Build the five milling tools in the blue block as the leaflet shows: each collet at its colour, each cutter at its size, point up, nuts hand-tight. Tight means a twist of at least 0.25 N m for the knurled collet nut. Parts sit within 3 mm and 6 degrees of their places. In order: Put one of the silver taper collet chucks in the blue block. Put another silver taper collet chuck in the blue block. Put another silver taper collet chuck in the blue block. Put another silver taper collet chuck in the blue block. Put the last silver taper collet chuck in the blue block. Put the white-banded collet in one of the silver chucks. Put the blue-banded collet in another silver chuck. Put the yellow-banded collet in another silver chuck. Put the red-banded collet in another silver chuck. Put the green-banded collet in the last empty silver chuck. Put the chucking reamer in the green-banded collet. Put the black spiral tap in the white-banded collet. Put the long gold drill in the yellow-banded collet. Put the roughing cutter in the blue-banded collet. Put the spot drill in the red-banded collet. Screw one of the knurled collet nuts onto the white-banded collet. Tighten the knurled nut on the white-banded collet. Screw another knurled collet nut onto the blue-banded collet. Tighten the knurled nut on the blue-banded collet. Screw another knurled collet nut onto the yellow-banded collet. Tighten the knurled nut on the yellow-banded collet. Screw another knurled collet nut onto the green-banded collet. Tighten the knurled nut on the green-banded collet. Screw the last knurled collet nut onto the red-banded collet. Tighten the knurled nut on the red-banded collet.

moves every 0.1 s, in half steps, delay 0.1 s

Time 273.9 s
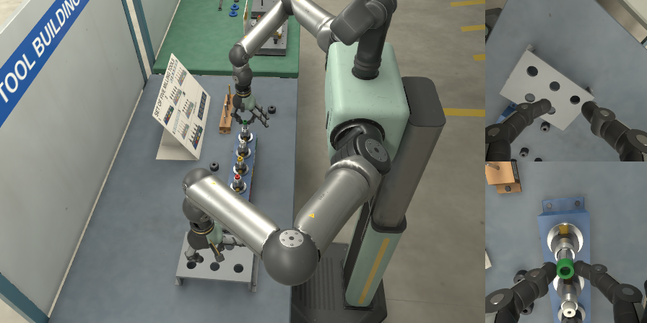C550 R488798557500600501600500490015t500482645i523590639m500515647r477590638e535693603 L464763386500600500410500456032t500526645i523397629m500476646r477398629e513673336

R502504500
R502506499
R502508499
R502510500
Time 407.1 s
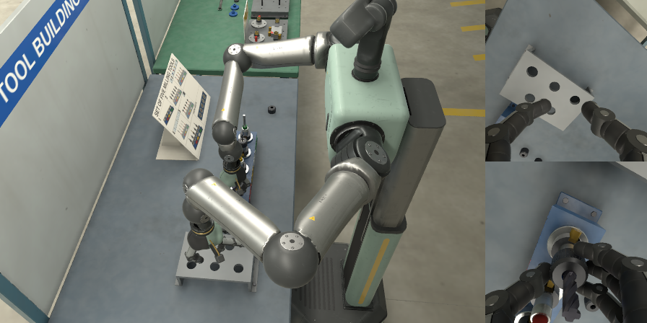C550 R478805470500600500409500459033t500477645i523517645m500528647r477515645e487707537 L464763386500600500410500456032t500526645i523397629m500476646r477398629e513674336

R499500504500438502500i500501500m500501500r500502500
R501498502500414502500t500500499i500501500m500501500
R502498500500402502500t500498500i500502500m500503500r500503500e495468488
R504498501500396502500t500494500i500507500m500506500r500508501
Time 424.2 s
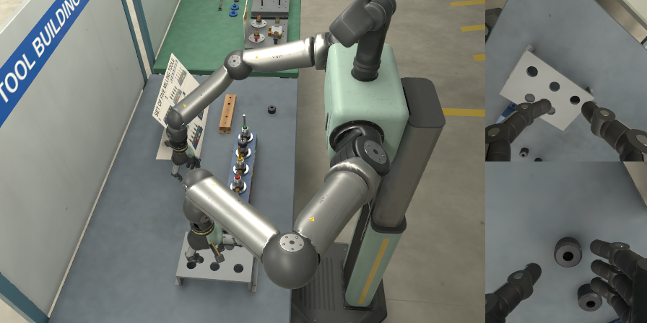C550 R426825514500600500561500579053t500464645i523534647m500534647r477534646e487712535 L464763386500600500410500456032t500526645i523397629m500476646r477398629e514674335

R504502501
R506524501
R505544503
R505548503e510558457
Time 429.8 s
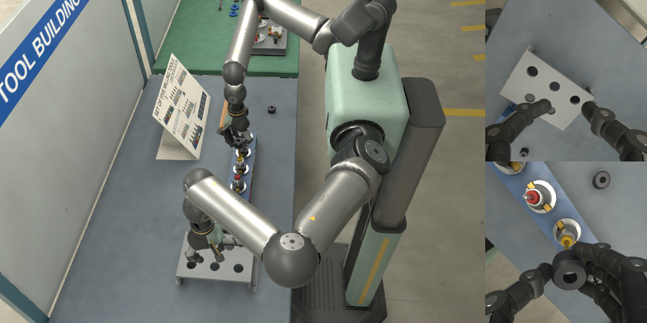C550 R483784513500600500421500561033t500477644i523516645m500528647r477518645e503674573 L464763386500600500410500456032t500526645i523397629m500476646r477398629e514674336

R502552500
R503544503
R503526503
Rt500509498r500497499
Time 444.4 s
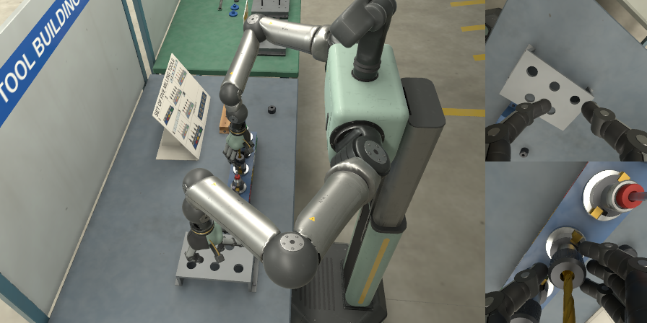C550 R483805513500600500431500428046t500469645i523526646m500532647r477525646e504703577 L464763386500600500410500456032t500526645i523397629m500476646r477398629e514674336

R502498500500396502500m500499500
R502500500502396500500m500498499e490486489
R502498500502396500500r500502500
R502498500500398500500i500501500e492478492
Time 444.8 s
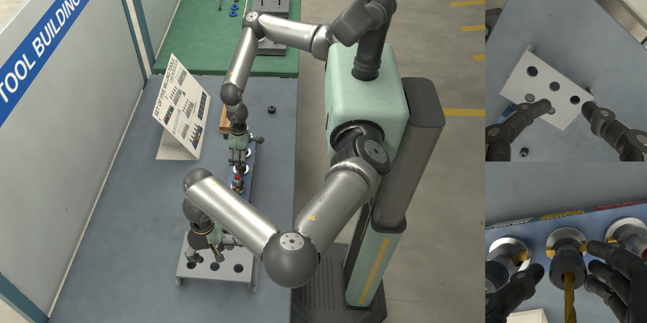C550 R483805513500600500492500400046t500467644i523530646m500531647r477530646e503700576 L464763386500600500410500456032t500526645i523397629m500476646r477398629e514674336

R502498500500398500500
R502498500500396502500
R504500501500398502500
R504500501500398502500e492482492
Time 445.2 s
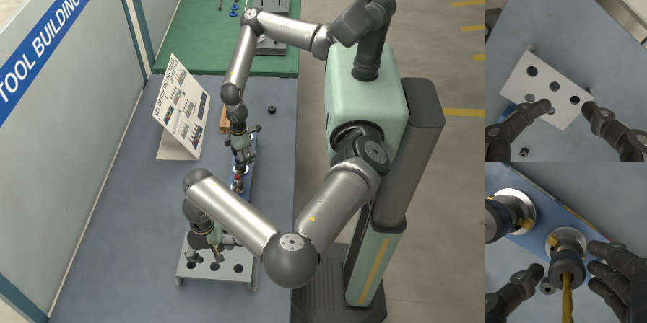C550 R483805513500600500563500423046t500467644i523531646m500531646r477531646e501696575 L464763386500600500410500456032t500526645i523397629m500476646r477398629e514674336

R502498500500396500500
R502498500502396500500
R502498500501398502500
R502498500500398502500e493480488
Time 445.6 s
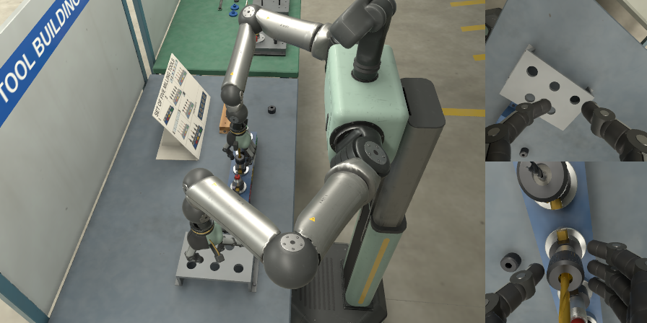C550 R483805513500600500600500499046t500467644i523531646m500531646r477531646e500692573 L464763386500600500410500456032t500526645i523397629m500476646r477398629e514675335

R502498500500398502500
R502500500500396502500e499500498
R502500500500398500500
R501498502500398500500
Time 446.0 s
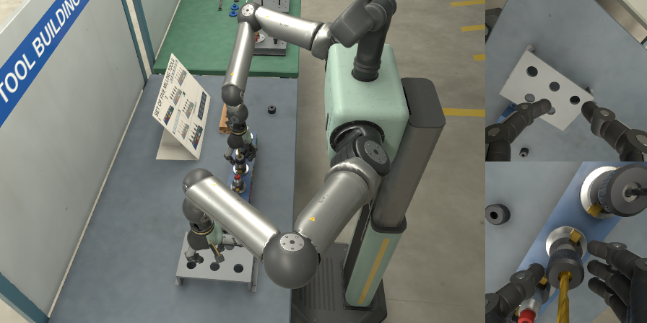C550 R483805513500600500579500561046t500467644i523531646m500531646r477531646e499690572 L464763386500600500410500456032t500526645i523397629m500476646r477398629e514674336

R501498502501396502500e500506500
R502498500501396502500
R504500501500398502500
R502498500500398502500e501506502
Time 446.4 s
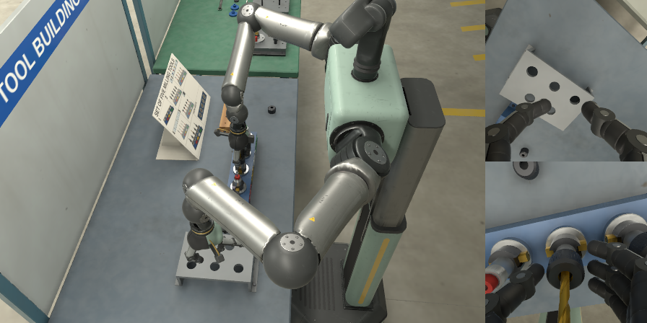C550 R483805513500600500514500599046t500467644i523531646m500531646r477531646e499690572 L464763386500600500410500456032t500526645i523397629m500476646r477398629e514675335

R504498501500396500500
R503500503500396500500
R501500502500400502500
R500498500500418502500
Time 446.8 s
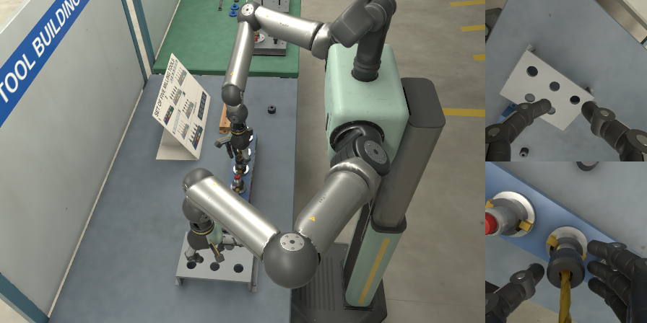C550 R483805514500600500441500581046t500467644i523531646m500531646r477531646e499689572 L464763386500600500410500456032t500526645i523397629m500476646r477398629e514674335

R502498500502440500500
R502498500500468500500
hold
hold
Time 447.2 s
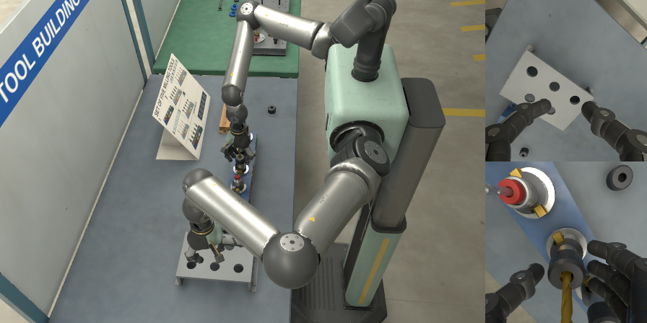C550 R483805513500600500416500554046t500467644i523531646m500531646r477531646e498687570 L464763386500600500410500456032t500526645i523397629m500476646r477398629e514674335

Rt500501500i500499500m500499500r500499500
R504500501t500504500i500496500m500495500r500495500
R504500501500504500500t500508500i500492500m500492500r500492500
R504498501500510500500i500494500m500498500r500494500
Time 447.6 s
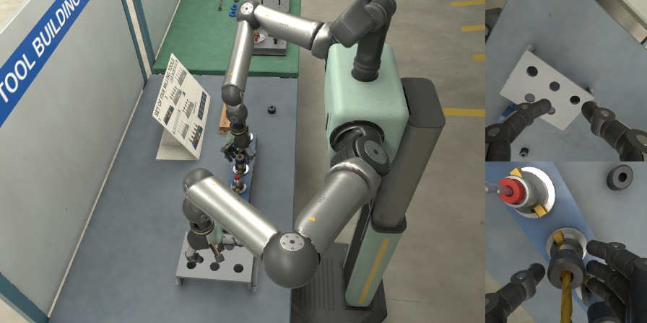C550 R483805513500600500416500555039t500470644i523527646m500527646r477527646e498687570 L464763386500600500410500456032t500526645i523397629m500476646r477398629e514674335

R503498503500532500500t500503500i500499500m500499500r500499500
R503500503500556500500t500505499i500499500m500498500r500500499
R502500500500582500500t500509497i500497499m500494499r500497499
R502498500500600500500
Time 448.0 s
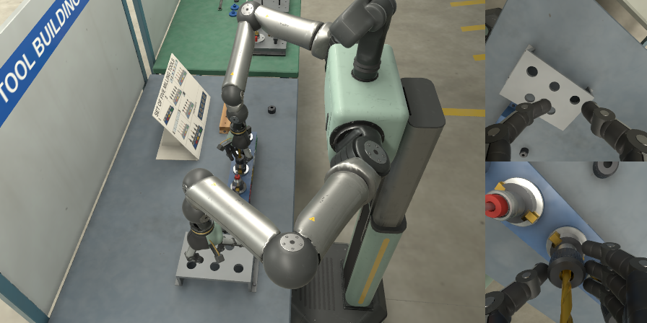C550 R484805514500600500436500577035t500474644i523525646m500527647r477525646e499689571 L464763386500600500410500456032t500526645i523397629m500476646r477398629e514674335

R500498502500608500500t500511497i500494499m500491498r500494499e503518505
R499500504500608500500
R501498504500608500500m500490498
R503498505498610500500t500510498i500498500m500489498r500497500
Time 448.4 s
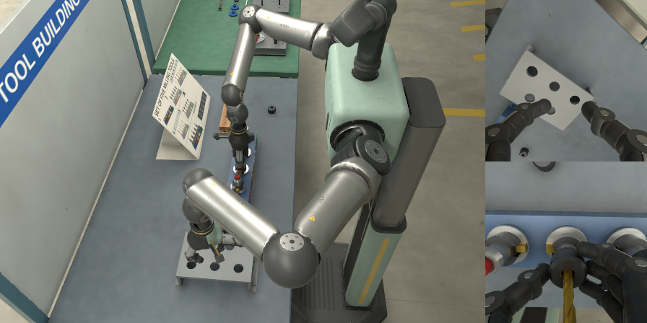C550 R483805513500600500511500599033t500476644i523519645m500527647r477520645e500693573 L464763386500600500410500456032t500526645i523397629m500476646r477398629e513674336

R503500505498608500500i500498499e506516508
R503500505500610498500t500511497m500488497
R503500503500608498500i500498500m500489498
R503500505500606498500
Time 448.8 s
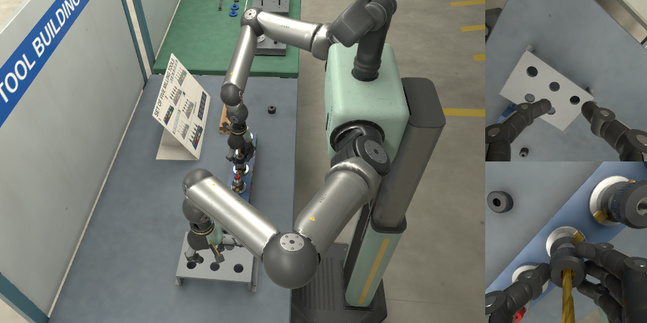C550 R483805513500600500579500561033t500476644i523518645m500526647r477517645e501697575 L464763386500600500410500456032t500526645i523397629m500476646r477398629e514674335

R505500505500608500500m500489497e505516505
R505500505500608500500
R507500506499608498500
R505500503499608498500e505514505
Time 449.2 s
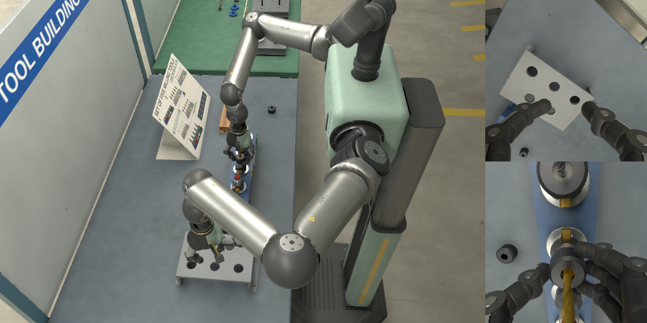C550 R483805513499600500599501484033t500476644i523518645m500526647r477517645e503700576 L464763386500600500410500456032t500526645i523397629m500476646r477398629e514674335

R505500503500608498500
R505500503500608498500
R507500504500608500500
R508500502500608500500e502508500
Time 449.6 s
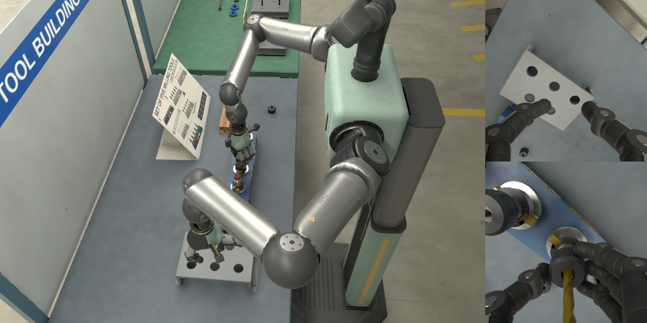C550 R483805513500600500556500417033t500476644i523518645m500526647r477517645e504704577 L464763386500600500410500456032t500526645i523397629m500476646r477398629e514674335

R506500499498608500500e495490495
R506500499499606498500
R506500501499608498500
R506500499498608500500e499500498
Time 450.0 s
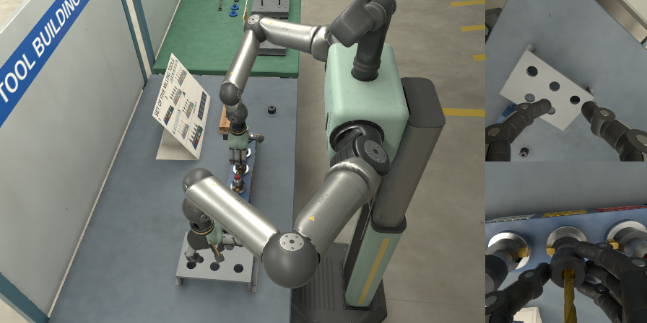C550 R483805514500600500480500402033t500476644i523518645m500527647r477517645e504704578 L464763386500600500410500456032t500526645i523397629m500476646r477398629e514674335

R506500499500608500500e493488494
R504500499499608498500
R504500499499608498500e502510500
R504498499500604500500
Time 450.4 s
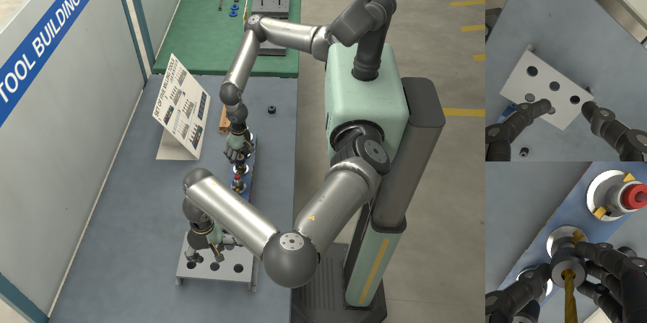C550 R483805514500600500410500456033t500476644i523518645m500527647r477517645e505705578 L464763386500600500410500456032t500526645i523397629m500476646r477398629e514674336

R502498499500584500500
R502500500500562500500
R500500500500534500500
hold
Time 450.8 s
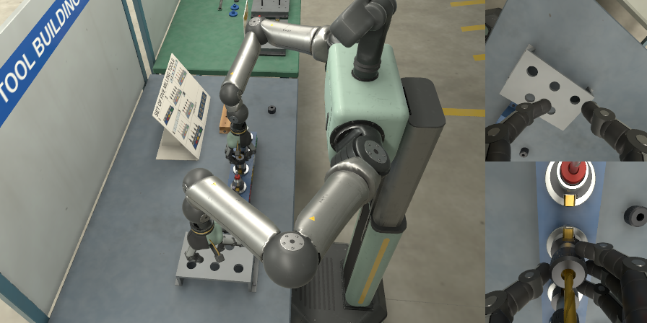C550 R484805514500600500400500501033t500476644i523518645m500527647r477517645e505707578 L464763386500600500410500456032t500526645i523397629m500476646r477398629e514674336

hold
Rt500508498m500491498
R501498502500496500500t500503499i500499500m500497499
R502498500500482500500t500499500i500501500m500501500
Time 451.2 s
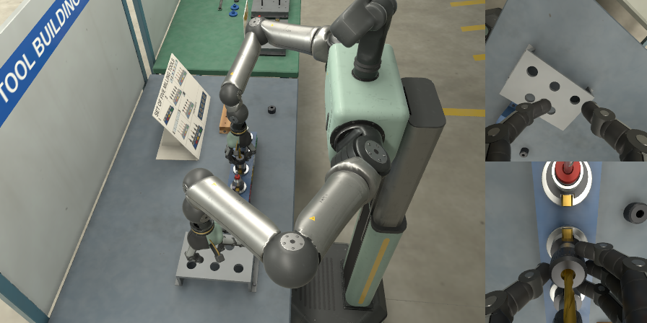C550 R484805513500600500400500502033t500476644i523518645m500527647r477517645e505708578 L464763386500600500410500456032t500526645i523397629m500476646r477398629e514674336

R502500500500464500500r500501500
R502500500500438502500t500499500i500501500m500501500r500502500e495486497
R502498500500416502500i500502500m500501500
R502498500500406500500t500497500i500504500m500503500r500504500
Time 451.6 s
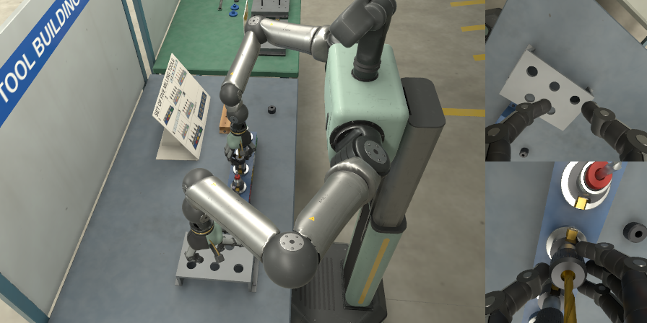C550 R483805513500600500409500459037t500474645i523519646m500528647r477519645e504705578 L464763386500600500410500456032t500526645i523397629m500476646r477398629e514674336

R502498500500400500500t500493500i500510501m500506500r500510501
R502498500502396500500t500493500i500510501m500505500r500510501e491482494
R504498501501396502500t500495500m500502499r500508501
R502498500500398502500i500504500m500499500r500505501
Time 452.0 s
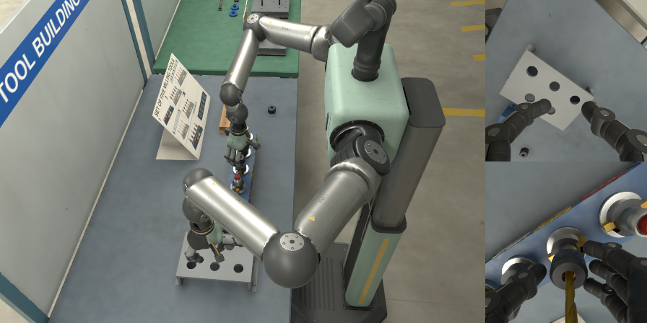C550 R483805513500600500453500412047t500469645i523528646m500533647r477527646e504703577 L464763386500600500410500456032t500526645i523397629m500476646r477398629e514674336

R504500501500396500500i500502500m500498500e493482494
R502500500500396500500
R502498500500396500500
R502498500500396502500
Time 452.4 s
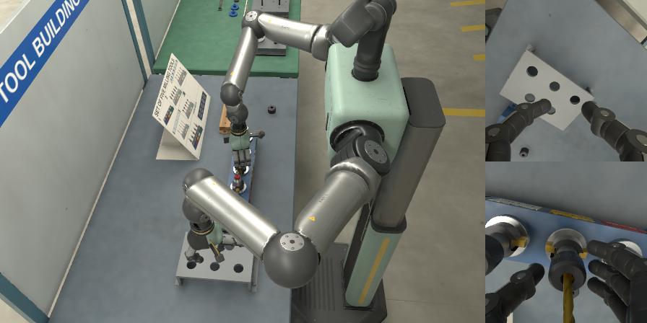C550 R483805513500600500528500404046t500467645i523530646m500531647r477530647e502699576 L464763386500600500410500456032t500526645i523397629m500476646r477398629e514674336

R502498500500396502500e492480490
R503500503501396502500
R502498500501398502500
R502498500500398500500
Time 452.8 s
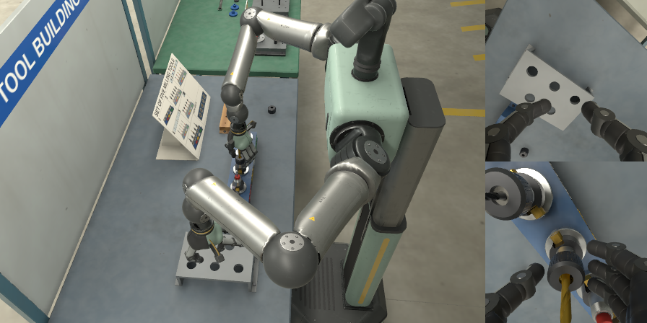C550 R483805514500600500588500452046t500467645i523530646m500531647r477530647e501696575 L464763386500600500410500456032t500526645i523397629m500476646r477398629e514674335

R502498500500398500500
R502500500500396502500e491482487
R502500500500396502500
R502498500501398502500
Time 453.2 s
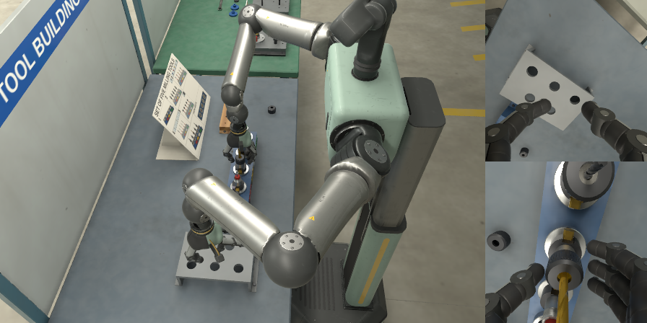C550 R483805513500600500596500527046t500467645i523530646m500531647r477530647e500692573 L464763386500600500410500456032t500526645i523397629m500476646r477398629e514674336

R504498501501396502500e499502498
R502498500500396502500
R503500503500396500500
R501498502502398500500e497502495
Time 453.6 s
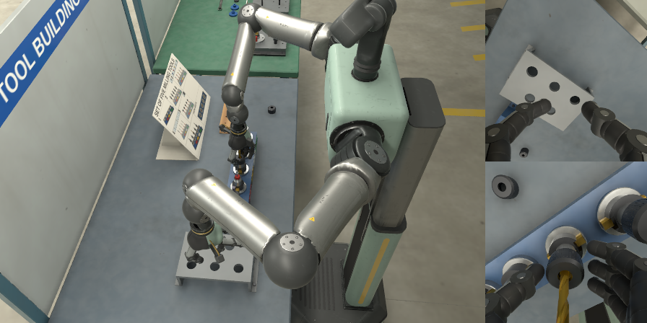C550 R483805514500600500541500591046t500467645i523530646m500531647r477530647e499690572 L464763386500600500410500456032t500526645i523397629m500476646r477398629e514674335

R502498500500396500500
R502498500500396502500
R501498502500400502500e500504500
R504500501500418500500
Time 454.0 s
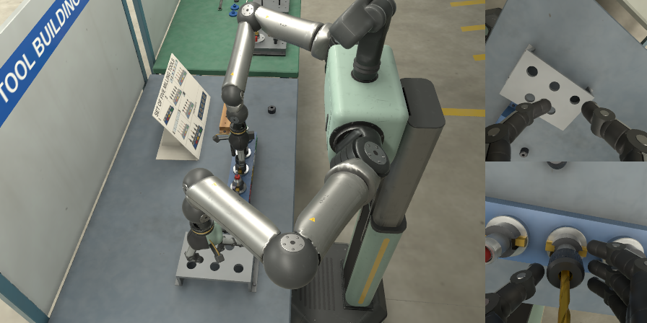C550 R483805514500600500475500597046t500467645i523530646m500531647r477530647e499690572 L464763386500600500410500456032t500526645i523397629m500476646r477398629e514675335

R504500501500440500500
R501500502500466502500
hold
R502498500
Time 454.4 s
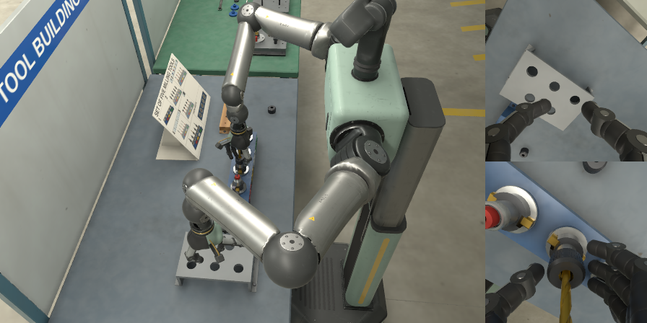C550 R483806514500600500441500581046t500467645i523530646m500531647r477530647e499690572 L464763386500600500410500456032t500526645i523397629m500476646r477398629e514674336

hold
Rt500501500i500498500m500498500r500498500
Rt500505500i500495500m500494500r500495500
R502498499500502500500t500508500i500492500m500491500r500492500
R502498499500506500500t500511500i500490500m500489500r500489500
R502500500500512500500t500511500i500489500m500496500r500489500
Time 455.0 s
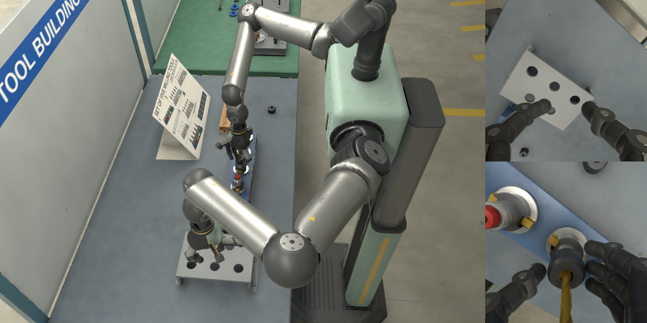C550 R483805513500600500442500581039t500471645i523526646m500527647r477526647e499690572 L464763386500600500410500456032t500526645i523397629m500476646r477398629e514674336

R504500501500532500500t500504499i500499499m500496498r500499499
R503500503500556500500t500515494i500495498m500488496r500495498
R501500502500582498500t500526488i500491496m500481494r500491496
R501500504500600498500t500520492i500493498m500484496r500493498
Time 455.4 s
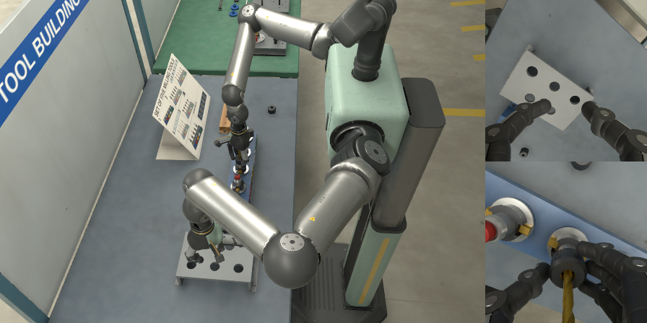C550 R483805513500600500462500593033t500476645i523519646m500527647r477519646e500691572 L464763386500600500410500456032t500526645i523397629m500476646r477398629e514674335

R501500504500606500500t500519493i500494498m500481495r500494498
R503500505498610500500t500522491i500492497m500477493r500496498
R503500503498610500500t500525489i500491497m500476493r500494498
R505500503500610500500t500528487i500489496m500474492r500493498e504514507
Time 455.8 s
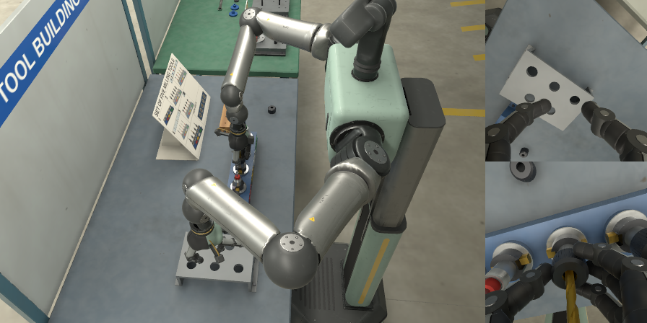C550 R483805513500600500538500592032t500478644i523516645m500527647r477513644e501696575 L464763386500600500410500456032t500526645i523397629m500476646r477398629e514674335

R505500503500610498500t500529486m500473491r500493498
R505500503499610498500
R505500503498608500500r500496498
R507500504500608500500
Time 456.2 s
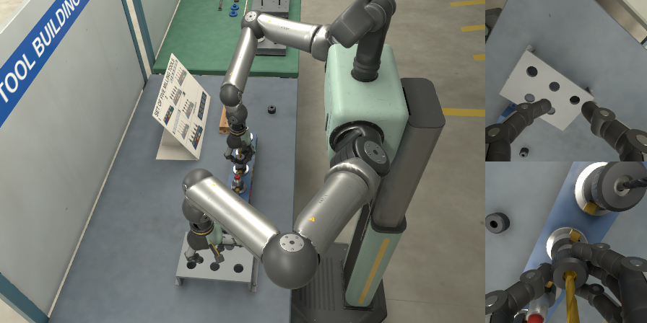C550 R483805513500600500594500535031t500478644i523515644m500527647r477511643e502700576 L464763386500600500410500456032t500526645i523397629m500476646r477398629e514674335

R508500502500610498500e502514500
R506500501499608498500e503510503
R506500499498610500500
R506500499500608500500
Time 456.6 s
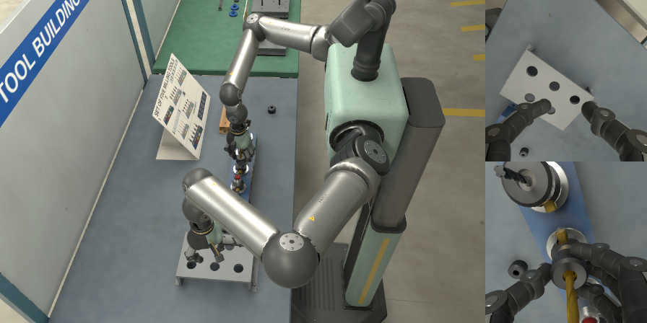C550 R483806513500600500590500456031t500478644i523514644m500527647r477511643e504703577 L463763386500600500410500456032t500526645i523397629m500476646r477398629e514674335

R506500499500608498500e497500497
R506500499499610498500e495488497
R505500497498610500500
R507498498500610500500
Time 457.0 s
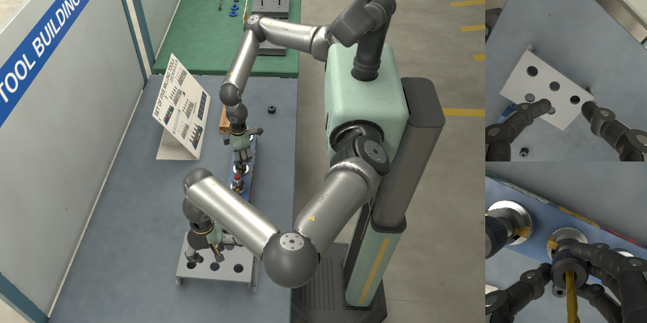C550 R483806514500600500530500405031t500478644i523514644m500527647r477511643e504704577 L464763386500600500410500456032t500526645i523397629m500476646r477398629e514674335

R504498499500610500500e495496495
R502498500500500500500i500495498m500472490r500493497e499502498
Re502510500
Ri500497499r500490496
